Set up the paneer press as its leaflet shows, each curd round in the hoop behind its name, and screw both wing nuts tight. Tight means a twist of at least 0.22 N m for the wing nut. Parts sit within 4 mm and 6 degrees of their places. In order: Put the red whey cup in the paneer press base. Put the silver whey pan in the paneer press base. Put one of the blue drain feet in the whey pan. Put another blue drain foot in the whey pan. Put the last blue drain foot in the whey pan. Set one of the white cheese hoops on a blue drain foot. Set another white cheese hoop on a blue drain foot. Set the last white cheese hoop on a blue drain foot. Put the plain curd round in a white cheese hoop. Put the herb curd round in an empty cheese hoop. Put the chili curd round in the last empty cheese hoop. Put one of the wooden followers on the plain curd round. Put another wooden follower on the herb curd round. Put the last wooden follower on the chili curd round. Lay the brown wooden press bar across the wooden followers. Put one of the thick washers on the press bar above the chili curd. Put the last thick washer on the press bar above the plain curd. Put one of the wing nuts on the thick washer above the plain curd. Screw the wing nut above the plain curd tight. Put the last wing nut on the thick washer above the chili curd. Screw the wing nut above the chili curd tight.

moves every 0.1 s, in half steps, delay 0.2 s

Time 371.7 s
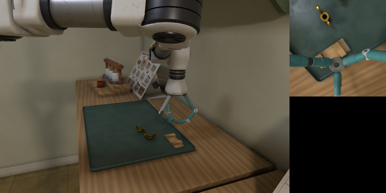C518 R532588428500600500572500569022t500483666i515508667m485508667e510486342

B537524483
B541526481
B545529479
B548531477
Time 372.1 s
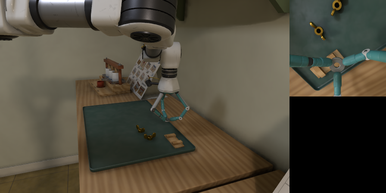C518 R525588434500600500575499566022t500483666i515508667m485508667e499486349

B551533476
B555535475
B558536473
B559537472
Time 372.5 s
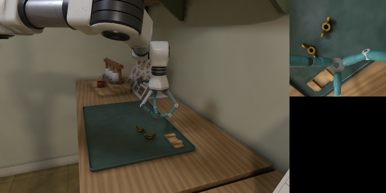C518 R516588443500600500579499561022t500483666i515508667m485508667e484486360

B560538472
B562539471
B563540471
B563540471
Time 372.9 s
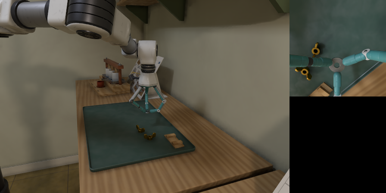C518 R505588455500600500584499554022t500483666i515508667m485508667e467486375

B562540471
Rt500503498i497497498m503498499 B562539471
B561538471
B560537472
